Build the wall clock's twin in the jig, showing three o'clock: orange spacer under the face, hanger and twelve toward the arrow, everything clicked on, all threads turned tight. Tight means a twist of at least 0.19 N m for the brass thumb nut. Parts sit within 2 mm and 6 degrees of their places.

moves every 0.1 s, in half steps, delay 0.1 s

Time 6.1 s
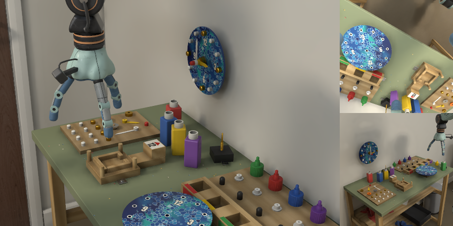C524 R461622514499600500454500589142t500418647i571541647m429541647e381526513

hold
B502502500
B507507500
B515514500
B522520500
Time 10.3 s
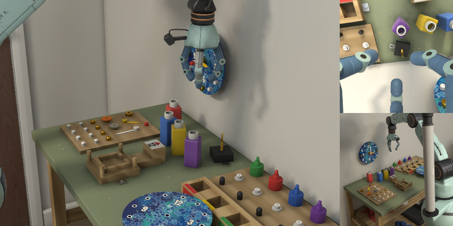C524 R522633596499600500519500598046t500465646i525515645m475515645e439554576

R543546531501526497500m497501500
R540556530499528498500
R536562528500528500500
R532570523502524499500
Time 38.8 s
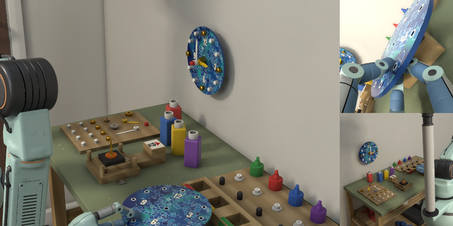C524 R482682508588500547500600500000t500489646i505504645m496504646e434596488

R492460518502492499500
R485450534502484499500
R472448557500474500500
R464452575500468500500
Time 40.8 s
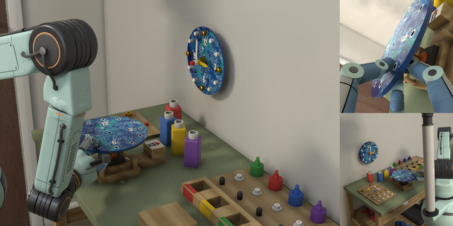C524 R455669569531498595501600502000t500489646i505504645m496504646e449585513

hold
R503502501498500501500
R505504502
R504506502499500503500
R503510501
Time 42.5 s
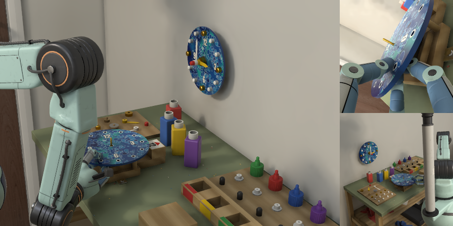C524 R456679569531500595499600501000t500489646i505504645m496504646e452594512

R501502497
R502502499
R500508500
R500516500
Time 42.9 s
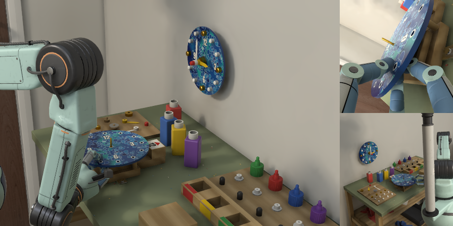C524 R456680569531500595499600500000t500489646i505504645m496504646e452594512

R501520502
R499520503i461477452
R501520502
R503520501i460480453m537478453
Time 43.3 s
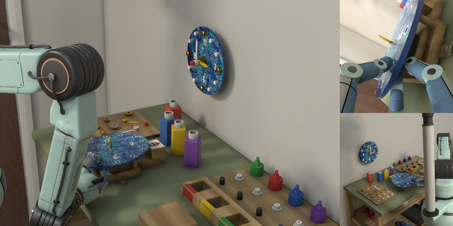C524 R455682569531499595500600501000t500486646i506500645m497502645e453597512

Rt500540469
R503514505
hold
Rt500542468
hold
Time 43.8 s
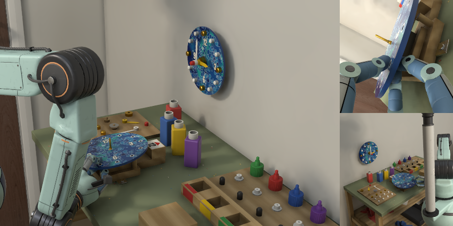C524 R455683568531498595500600502001t500484647i507498645m497499644e453599511

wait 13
Rm536481455
hold
hold
hold
hold
hold
hold
hold
hold
hold
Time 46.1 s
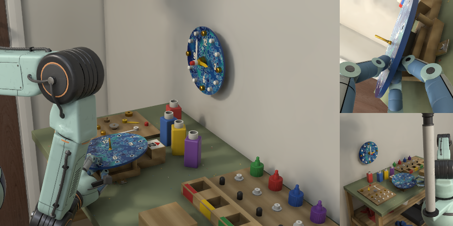C524 R455683568531498595500600502001t500484647i507498645m498499644e453599511

R504506507
R504498507
R504494507
R503490505t500541469m536480455
R502490503
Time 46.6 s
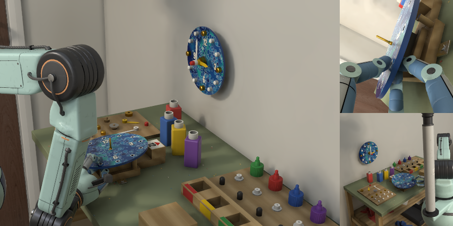C524 R455682569531499595499600501000t500485647i507500645m498501644e452597512

R501492502
Rt500538470
hold
hold
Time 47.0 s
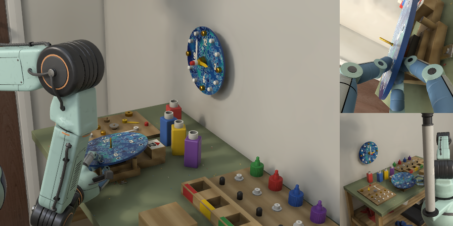C524 R456681569531500595499600500000t500487646i507501645m498503644e452595512

R497500502503502505500
R494500501505506513500
R490500503507512517500
R487500505510518517500
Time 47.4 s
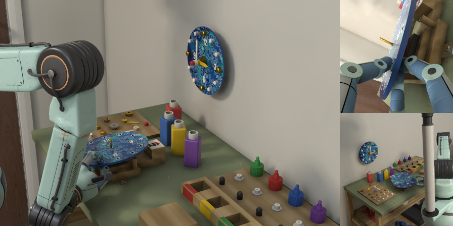C524 R455681569533500594494600502000t500487646i507501645m498503644e452596512

R482502508508524514500
R480502509506528510500
R479500512505530509500
R480498514505528504500
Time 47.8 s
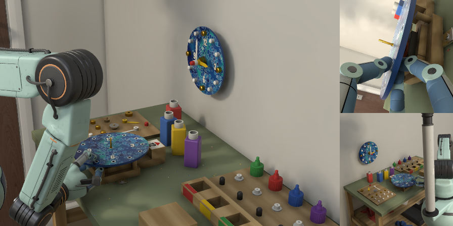C524 R452681571549499587485598510000t500487646i507501645m499503644e452600509

R484500512503524501500
R489500509502518499500
hold
hold
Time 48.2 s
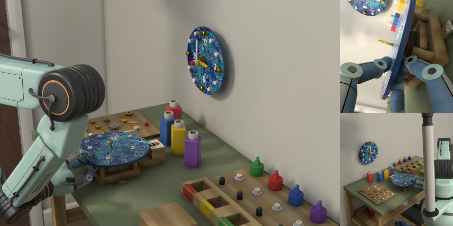C524 R449681573564499577485598514000t500487646i507501645m499503644e453608509

R500500500
hold
hold
R500504500501500502500
R499508498504500502500
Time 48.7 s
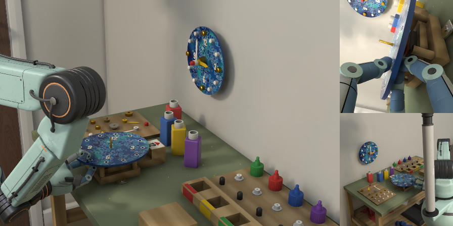C524 R449681573564499577485598514000t500487646i507501645m499503644e453608509

R499512498
R499514498
R500514500501500502500
R500510500
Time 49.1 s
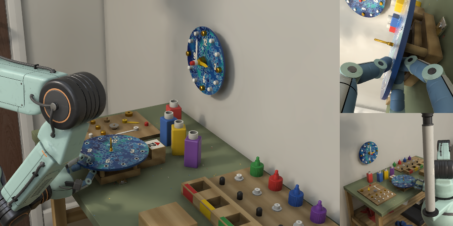C524 R449683573564498577484597516000t500487646i507501645m499503644e453611509

R500506500
hold
R500502500
hold
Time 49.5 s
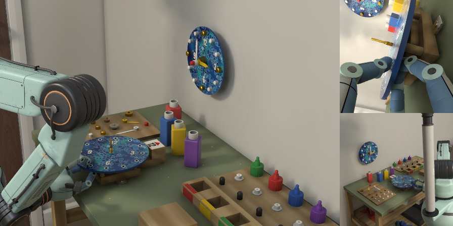C524 R449685573564499577483597516000t500487646i507501645m499503644e453612509

hold
Rt500522488i475487480m522486481
Rt500501500i499500500m501500500
Rt500498500i501501500m498501500
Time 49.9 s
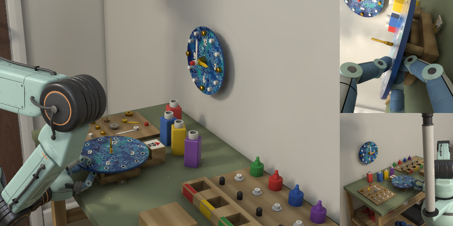C524 R449685573564498577483597516001t500486647i508501646m498503644e453612509

Rt500497499i503502499m497502499
Rt500492499i508506499m489506500
Rt500491499i508507500m488505501
Rt500495500i507506501m489504502
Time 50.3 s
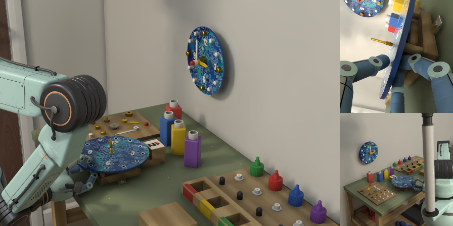C524 R449685573564498577483597516010t500481646i512503645m494506644e453613509

Rt500501500i503504501
R499500498495502496500t500503500m496501501
R498500497489502485500
R494500494484500479500
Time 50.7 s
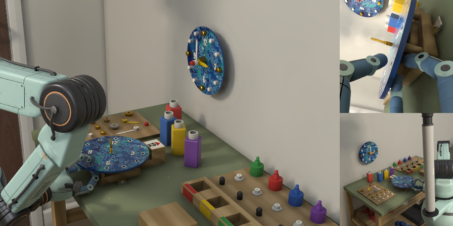C524 R449685572565499576486598514025t500478646i518510646m483510646e453613509

R492500491482500476500
R488500484484500479500
R482500473
R478500464
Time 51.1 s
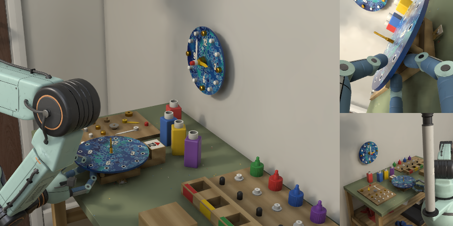C524 R447685570564498576500600502025t500478646i518510646m482510646e450613504

R473500460
R476492465500496500500
R483478475500490500500
R495466487498476501500t500488500i512507500m489507500
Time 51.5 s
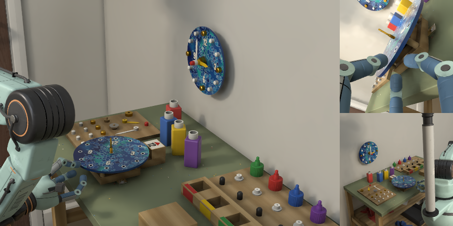C524 R441683562563498578501600502025t500478646i518510646m482510646e440611492

R504460495494458501500t500476500i522513500m479513500
R513458502491442500500t500467500i530517500m470517500
R517458509488434502500t500464500i532519500m467519500
R520460514485430502500t500473500i526515500m474515500
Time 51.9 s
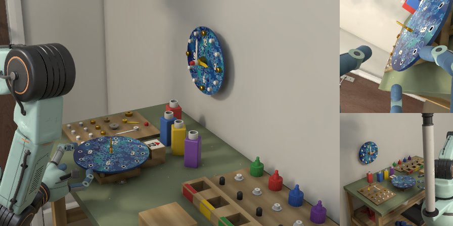C524 R442675562534503594500600497082t500449647i542524647m458524647e441592497

R522462518481430499500t500484499
R522466519477434497500i507504499
R522470522473436492500t500498500
R523472524471436489500
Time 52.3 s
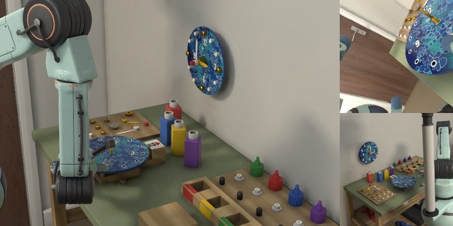C524 R445668566483518597506598482128t500428646i563536647m438536647e446573518

R524474526469438485500
R524476530467440482500
R522478531465442479500
R523480533466444473500
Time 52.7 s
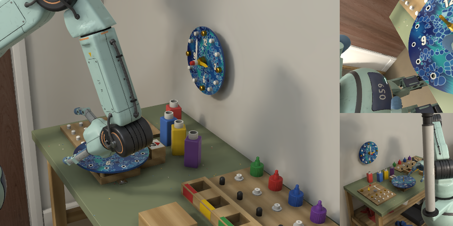C524 R448663571446544572529590467129t500427647i563536647m437536647e445560540

R523484533468448468500
R521488534469450462500
R521492537472452458500
R521498537473456453500
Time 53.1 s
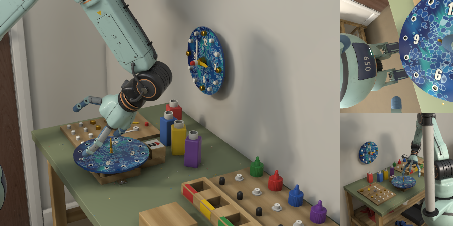C524 R453661577440573534564569465129t500427647i563536647m437536647e437549559

R521504537478456448500
R520512535483458445500
R516522532489460444500
R513530527495464446500
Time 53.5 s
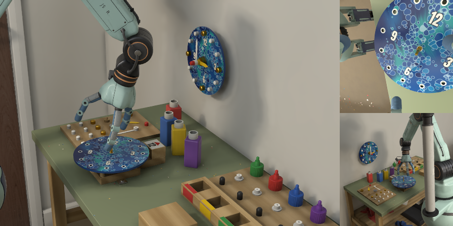C524 R458663583467594504593533483129t500427647i563536647m437536647e425540570

R509534520500470452500
R507534512503478464500
R503530505502488478500
R501524502501496490500
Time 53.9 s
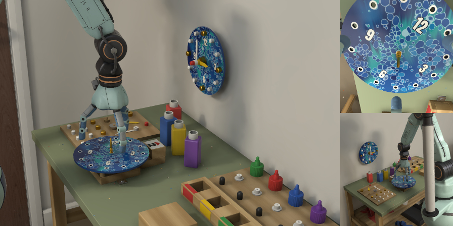C524 R461671587497600499600503502129t500427647i563536647m438536647e417536573

hold
R500502500
hold
hold
Rt500499500m499501500
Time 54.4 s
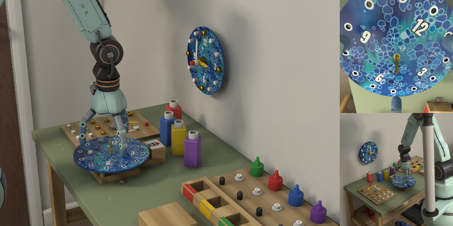C524 R461673587500600500600500503130t500427647i563536647m437536647e418536574

Rt500497500i502501500m497502500
Rt500494500i505503500m494503500
Rt500493500i507504500m494503500
Rt500494500m495503500
Rt500497500
hold
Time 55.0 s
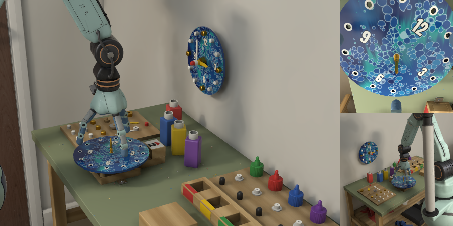C524 R461673587500600500600500503142t500418647i571541646m429541647e418536574

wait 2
R502508499
R503516498
R502524499
R502526499
